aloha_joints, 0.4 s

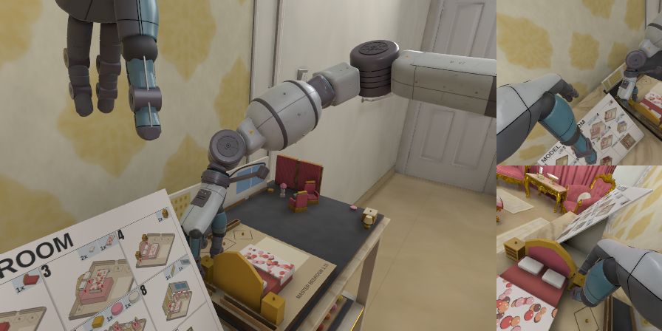R joints 126 6 -117 88 -44 37 131, 590 258 865, -12 -1 -99, -25 97 2, 11, tips 23 36 153, 23 79 154, 9 56 79. L joints 90 108 -32 132 98 -74 33, 464 452 1228, 0 0 -100, -100 0 0, 119, tips 22 14 152, 30 -130 154, 6 -130 154. Torso joints 422. Base. Camera 130 564 1287, 70 -63 -34, -65 -76 5
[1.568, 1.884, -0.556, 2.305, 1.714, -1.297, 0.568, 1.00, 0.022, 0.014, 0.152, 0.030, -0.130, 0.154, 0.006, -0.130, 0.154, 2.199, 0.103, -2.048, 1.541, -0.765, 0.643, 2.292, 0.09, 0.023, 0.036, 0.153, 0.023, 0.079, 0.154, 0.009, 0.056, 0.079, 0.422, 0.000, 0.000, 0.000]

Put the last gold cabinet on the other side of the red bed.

[1.568, 1.884, -0.556, 2.305, 1.714, -1.297, 0.568, 1.00, 0.022, 0.014, 0.152, 0.030, -0.130, 0.154, 0.006, -0.130, 0.154, 2.198, 0.103, -2.048, 1.540, -0.765, 0.642, 2.292, 0.12, 0.022, 0.033, 0.153, 0.023, 0.082, 0.155, 0.009, 0.056, 0.079, 0.422, 0.000, 0.000, 0.000]
